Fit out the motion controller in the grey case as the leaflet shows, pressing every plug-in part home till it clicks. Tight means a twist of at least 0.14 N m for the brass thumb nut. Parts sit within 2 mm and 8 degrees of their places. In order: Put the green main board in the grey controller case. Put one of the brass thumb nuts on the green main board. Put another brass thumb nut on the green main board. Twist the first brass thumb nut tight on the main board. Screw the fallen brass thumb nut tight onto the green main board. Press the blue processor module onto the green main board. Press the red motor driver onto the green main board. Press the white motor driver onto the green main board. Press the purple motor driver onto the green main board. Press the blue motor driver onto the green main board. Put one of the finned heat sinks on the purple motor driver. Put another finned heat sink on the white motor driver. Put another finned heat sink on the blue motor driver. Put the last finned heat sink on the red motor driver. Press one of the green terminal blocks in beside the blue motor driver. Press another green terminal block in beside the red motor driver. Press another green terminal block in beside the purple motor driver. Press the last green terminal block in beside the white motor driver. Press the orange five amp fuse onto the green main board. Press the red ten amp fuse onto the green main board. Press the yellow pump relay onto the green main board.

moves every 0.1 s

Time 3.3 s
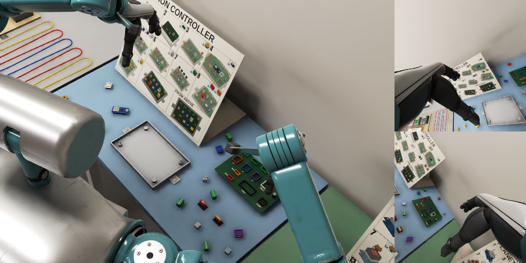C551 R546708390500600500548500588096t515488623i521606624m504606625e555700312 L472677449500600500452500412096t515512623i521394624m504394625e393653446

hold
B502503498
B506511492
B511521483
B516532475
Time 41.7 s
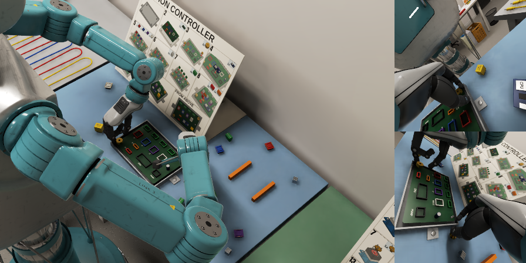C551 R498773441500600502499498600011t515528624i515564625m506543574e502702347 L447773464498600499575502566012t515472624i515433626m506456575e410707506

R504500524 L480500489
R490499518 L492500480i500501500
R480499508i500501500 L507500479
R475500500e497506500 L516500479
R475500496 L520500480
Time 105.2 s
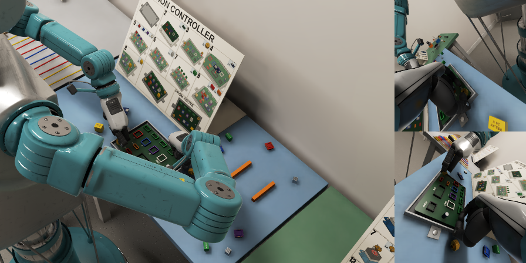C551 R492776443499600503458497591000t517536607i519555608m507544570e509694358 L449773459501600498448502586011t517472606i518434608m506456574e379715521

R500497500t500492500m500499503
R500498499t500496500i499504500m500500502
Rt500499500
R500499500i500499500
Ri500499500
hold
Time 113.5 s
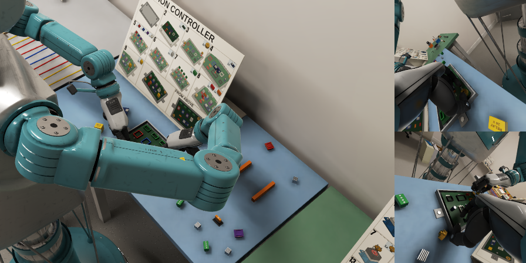C551 R492775442497600501404497527013t517527607i517567608m506543574e509697376 L449773459501600498449502586011t517472606i518434608m506456574e379715521

hold
hold
R500502500t500505500i501495500
R500504501
Ri500495500
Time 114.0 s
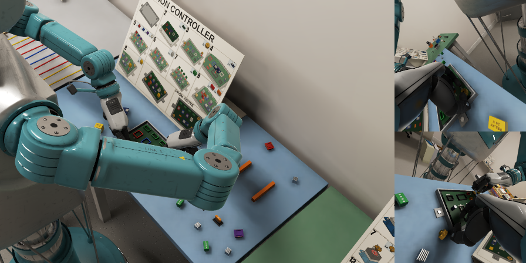C551 R492776442497600501404497527007t517531607i518563608m506543574e509698376 L449773459501600498449502586011t517472606i518434608m506456574e379715521

R500502500i500495500
Rt500502500i500495500
R500501500500501500500i501494500
R500500500t500503500i501494500
R500500500500502500500t500503499i501494499
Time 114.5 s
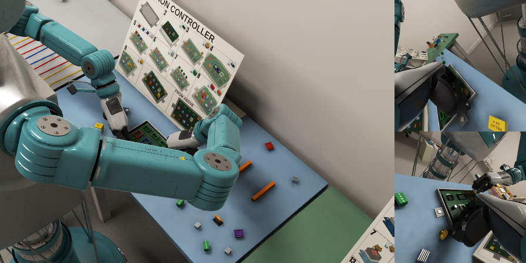C551 R492776442497600501404497528000t517534607i519555609m506543574e509698376 L449773459501600498449502586011t517472606i518434608m506456574e379715521

R500500500500502500500t500504499i500495499
R500500500500502500500t500503500
R500500500500503500500t500503500
R500500500500503500500t500503500i500499500
R500500500500503500500t500504500
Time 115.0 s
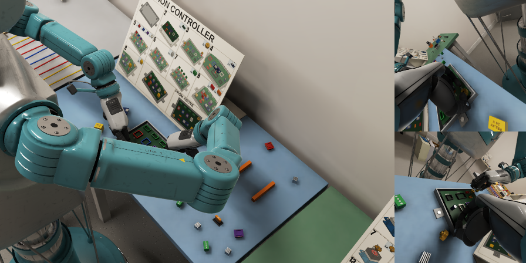C551 R492777442497600501405497532000t517538607i519552608m506543574e509698375 L449773459501600498449502586011t517472606i518434608m506456574e379715521

R500500500500503500500t500505500
R500500500500504500500t500502499i500497499
R500500500501504500500t501502498i501497498m500500498
R500500500500504500500m500500497
R500500500500505500500m500500497
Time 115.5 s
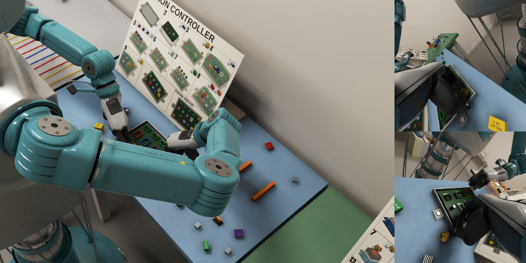C551 R492777442498600501408497539000t518540606i520551608m506543572e509698373 L449773459501600498449502586011t517472606i518434608m506456574e379715521

R500500500500505500500t500502499m500500497
R499500500500505500500i500498499m500500497
R499500500500506500500e501496496
R500500500500506500500
R500499500500506500500
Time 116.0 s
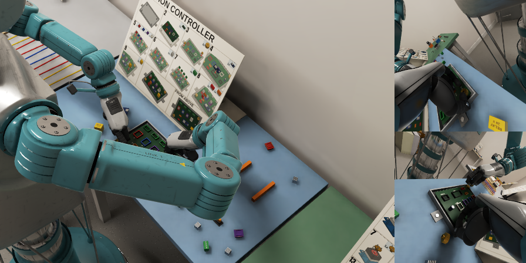C551 R492776442498600501413498549000t518540606i519551608m506543569e509697371 L449773459501600498449502586011t517472606i518434608m506456574e379715521

R500500500500506500500
R500500500500507500500t500501499i500499499
R500500500501507500500
R499500500500507500500
R499500500500508500500
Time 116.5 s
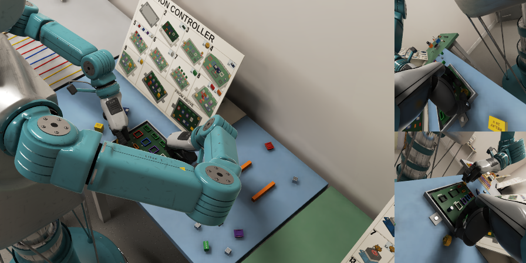C551 R492776442498600501419498559000t517540606i519551608m506543569e509696368 L449773459501600498449502586011t517472606i518434608m506456574e379715521

R500500500500508501500
R500500500500509501500
R500500500500517500500
R499501500500524499500
R499500501500528500500e502490486
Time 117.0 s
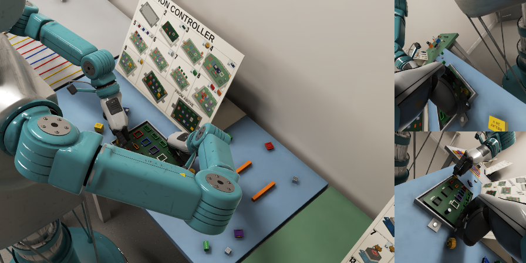C551 R492777442499600502441498580000t517540606i519551608m506543569e509695362 L449773459501600498449502586011t517472606i518434608m506456574e379715521

R499499501500527500500
R499499501501517500500
hold
R500500500500501501500
hold
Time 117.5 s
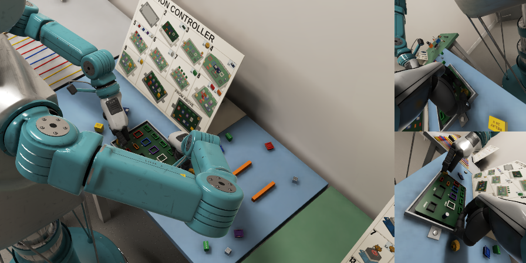C551 R492776443499600503458497591000t517540606i519551608m506543569e510692360 L449773459501600498449502586011t517472606i518434608m506456574e379715521

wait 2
Rt500500499i500500499
R500499500t500495500i499507500m500500502
R500497500t500489501i498514501m500501503
R501496500t500488502i498515501m500501504
R501496500m500500502
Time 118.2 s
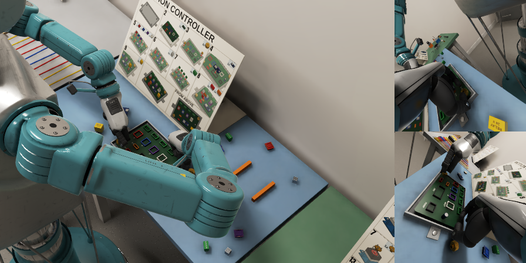C551 R492776443498600503458497591005t517532606i518561608m506544571e510692359 L449773459501600498449502586011t517472606i518434608m506456574e379715521

Rt500497500m500500502
R500499500i500501500m500500502
Rt500500499m500500502
hold
Ri500499500
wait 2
L500504500499501500500t500501500i500499500
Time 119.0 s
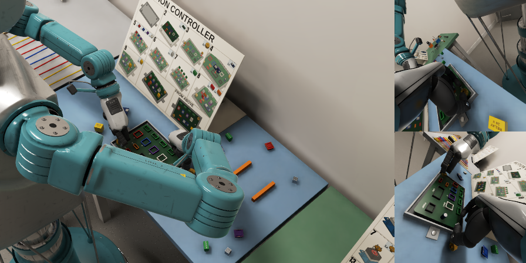C551 R492775443498600503458497591013t517527606i517567608m506544574e510692359 L449773459501600498449502586011t517472606i518434608m506456574e379715521

L501508501
hold
L500503500
hold
hold
hold
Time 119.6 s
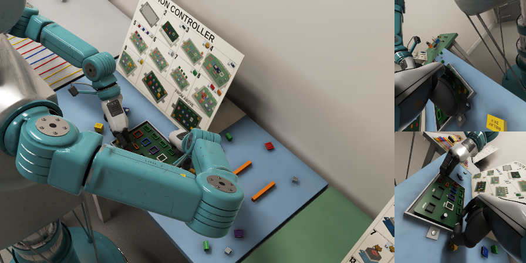C551 R492775443498600502458497591013t517527606i517567608m506544574e510692359 L449775459501600497449503586012t517472606i518433608m506456574e379716520

L501502500t500495500i500505500
L501504499501500501500
L500504499i500505500
L500502500i501505500
L500501500500501500500t500504500i500505500
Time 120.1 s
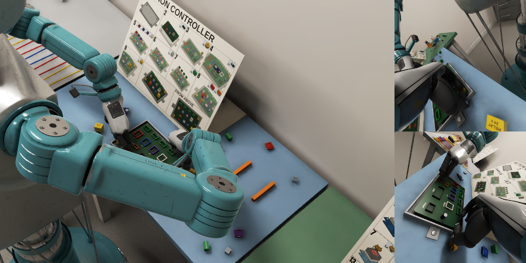C551 R492775443498600502458497591013t517527606i517567608m506544574e510692359 L449776458501600498449502586005t517468606i518440608m506456574e380716520

Li500503500
L500501501500501500500t501498499i501503498m500500499
L500500501500502500500t501495499i501503498m500500498
L500500501500502500500t501494498i501505497m500500497
L500500501500502500500t500495498i501506497m500500497
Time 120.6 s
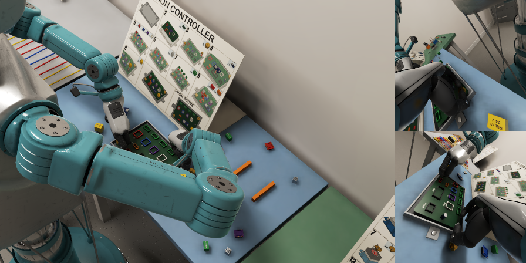C551 R492775443498600502458497591013t517527606i517567608m506544574e510692359 L449777458500600498452502588005t518468606i518440608m506456572e381716520

L500500501500503500500t500495498i501507496m500500497
L500500500500503500500t500494498i501508496
L500500500500503500500i501509496m500500498
L500501500500503500500t500494497i502509495
L500501500500504500500
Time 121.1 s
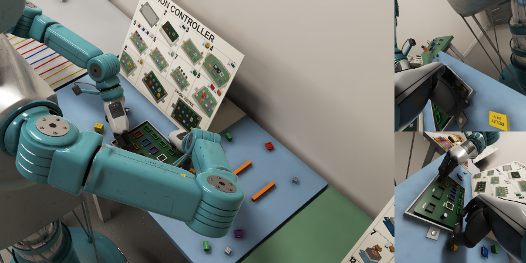C551 R492775443498600502458497591013t517527606i517567608m506544574e510692359 L449776458500600498457502590004t519467606i518440608m506456568e382716520

L500501500500504500500t500492496i502510494m500500499
L499501500500504500500
L499501500500505500500t499491496i502511494m500500499
L500501500500505500500
L500501500500505500500t499490495i502513493m500500499
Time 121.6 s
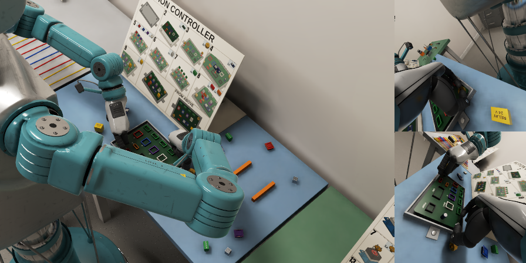C551 R492775443498600502458497591013t517527606i517567608m506544574e510692359 L449776459500600498465502594004t519467606i518440608m506456567e383715519

L499501500500506500500
L500501500500506500500t499489495i503514492m500499499e506496501
L500501500499506500500
L499501500499507500500t499488494i503515491m500500499
L499501500500507500500
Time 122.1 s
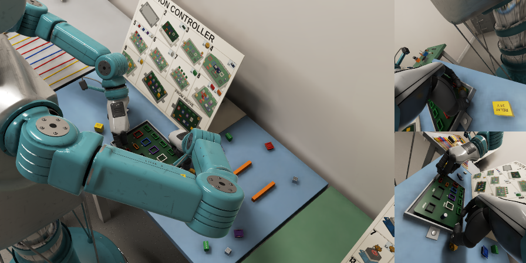C551 R492775443498600502458497591013t517527606i517567608m506544574e510692359 L449776458500600497475503597004t519467606i520441609m506456566e386714519

L499501500500507500500t499487493i502515490m500500499
L499501500500508500500
L499501500500508500500t499486492i501516489m500499499
L500501500500508500500
R500500500 L500501500500510500500t500485492i503517489m500500499
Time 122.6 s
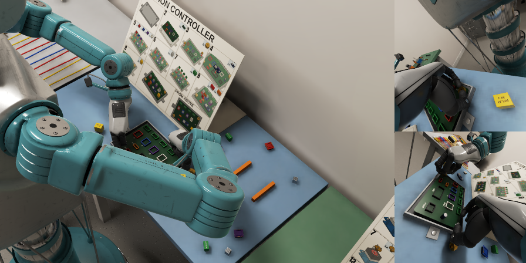C551 R492775443498600502458497591013t517527606i517567608m506544574e510692359 L449776458500600497489503599004t519467606i520440609m506455565e389713518

L499501500500517500500
L499501500500525500500t499484491i502518488m500500498
L500501500500529500500
L500501500500527500500
L500501500500517500500
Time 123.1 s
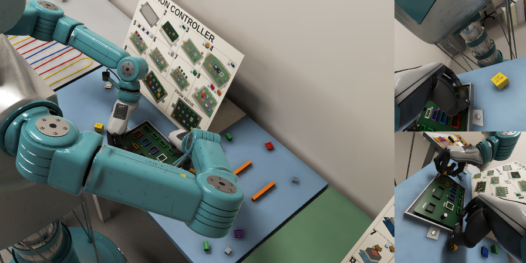C551 R492775443498600502458497591013t517527606i517567608m506544574e510692359 L449776458498600497530503595004t520467606i519440609m506455563e399712513

L500501500500507500500
hold
hold
hold
L500501500500508500500
L500501500500514500500
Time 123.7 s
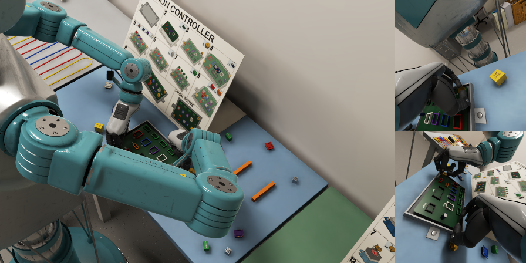C551 R492775443498600502458497591013t517527606i517567608m506544574e510692359 L449776458498600497536503593005t520467606i519440609m506455563e401712511

L500501500500517500500
L500501500500516500500
L500501501500511500500
hold
L500501501
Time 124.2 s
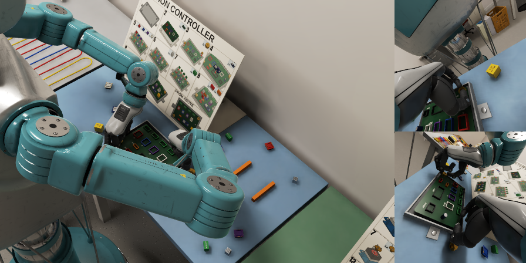C551 R492775443498600503458497591013t517527606i517567608m506544574e510692359 L449776458498600498555503584005t521467606i519440609m506455563e406711507

hold
hold
R500497500500501500500t499495500i499505499 Lt498491496i502510495
R501494499500503500500 L500499501t499500500i500501500
R503493497500509500500 L500493501t500501500i500499500e501493504
R506494494500517500500t500498500 L500484501t500502500i499498500
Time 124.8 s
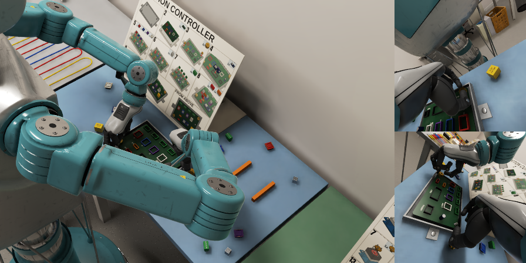C551 R492773442499600502464497593020t516523606i517572607m506544574e510691357 L449775458498600498555503583005t521468606i519440609m506455563e406710508

R509495491499526500500e492507477 L501476500t500503500i499497500m500500501
R512496489498532500500e487515472 L500471499t498508501i498491499m500501505
R513496488498535500500e486515475 L500473500t496511500i498487499m500502507
R514495489499535500500e488511481 L500478500m500502508
R511496491500528499500e492508488 L500487500m500500506
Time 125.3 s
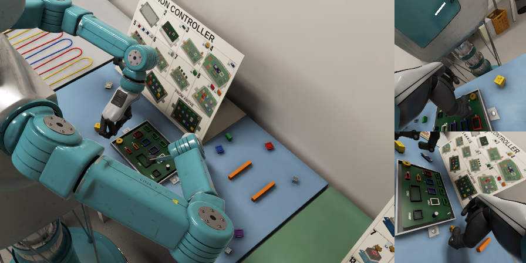C551 R499770436499600500523500597021t517522606i517572607m506544574e504696346 L449762458498600498555503583023t517480606i517426608m506457571e407704512

R508497494500519499500 Lt499502500m500499504
R503499498500510500500
R501500499
Lm500500501
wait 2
Rt500500501i500501502
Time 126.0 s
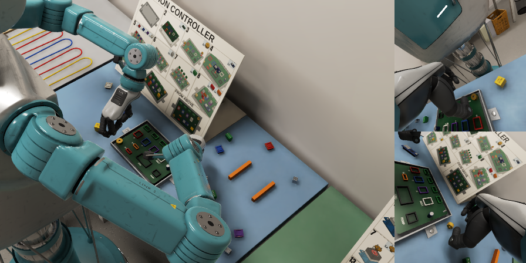C551 R500770435500600500535500594021t517522606i517572607m506544574e503697344 L449761458498600498555503583025t517481607i516425608m506456574e407704512

Rt501496507i499506509
Rt501486515i498517516
Rt501475516i499527514
Rt501472509i500522507
Rt498481502
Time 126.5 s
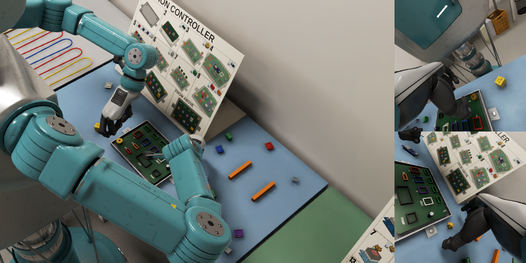C551 R500770435500600500535500594060t518497624i515601625m506544574e503697344 L449761458498600498555503583025t517481607i516425608m506456574e407704512

Rt497492499i500505499
Rt497497499i500504499
hold
Rt499506501i500493501
Rt500513501i500488501
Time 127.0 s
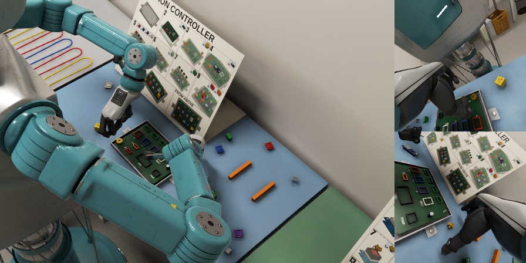C551 R500770435500600500535500594064t515492624i515599626m506544574e503697344 L449761458498600498555503583025t517481607i516425608m506456574e407704512

Rt500515501i500488501
Rt500512500i500492499
Rt500511500i500491499
Rt500512500i500490500
Rt500512500i500488500
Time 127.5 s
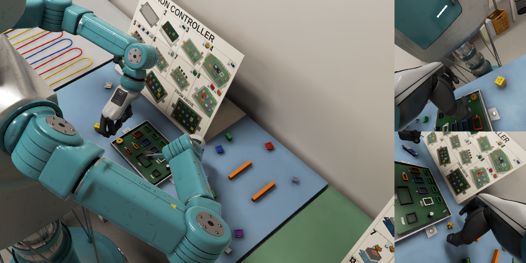C551 R500770435500600500535500594035t515513625i515582626m506544574e503697344 L449761458498600498555503583025t517481607i516425608m506456574e407704512

Rt500510500i500488500
Rt500509500i500493500
Rt500502500i500494500
Rt500502500
Rt500503499i500495499m500500499
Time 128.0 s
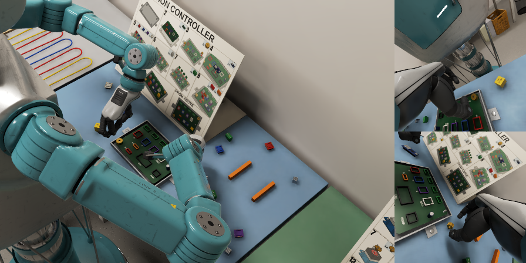C551 R500770435500600500535500594021t515521625i515571626m506544574e503697344 L449761458498600498555503583025t517481607i516425608m506456574e407704512

Rt501512497i501487497m500500497
Rt500502500i500497500m500499500
Rt500498501i500504501m500500501
hold
hold
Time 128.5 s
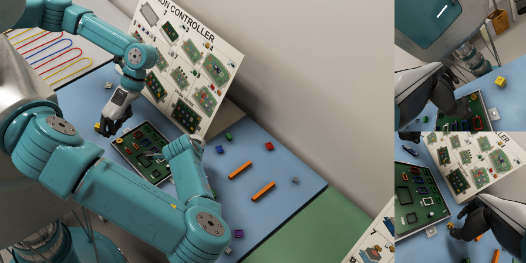C551 R500770435500600500535500594018t515524624i516570625m506544574e503697344 L449761458498600498555503583025t517481607i516425608m506456574e407704512

hold
R500503500t500504500i500497500
R499506500t500505499i500496499
R499510500t501515497i501486497m500500498
R499511500501501500500t500501500i500499500m499500500
R500512500t501509498i501492498m500500499
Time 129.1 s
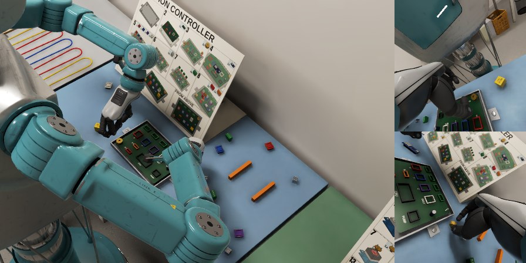C551 R500773435500600501535499594004t516533623i516561624m506544573e502699344 L449761458498600498555503583025t517481607i516425608m506456574e407704512

R500511500t499495501i499504501m500500501
R500509500i499503501
R500506500
hold
hold
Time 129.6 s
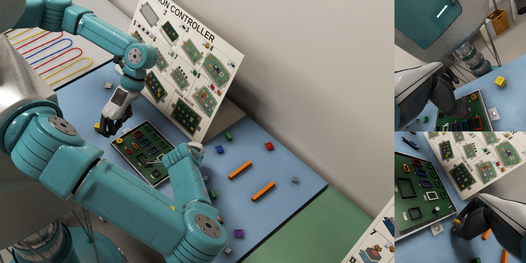C551 R500777435500600501536499593010t515529624i515565625m506544574e502701345 L449761458498600498555503583025t517481607i516425608m506456574e407704512

hold
Rt500505500i500496500
hold
Ri500496500
Rt500503500i500496500
Rt500503500i500496500
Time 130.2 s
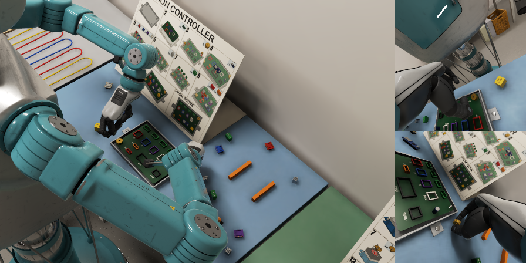C551 R500777435500600501536499593003t515534624i515560625m506544574e502701345 L449761458498600498555503583025t517481607i516425608m506456574e407704512

Rt500503500i500495500
Rt500501499i500498499
Rt501505498i501494497m500500498
Rt501507498i501493497m500500497
Rm500500497
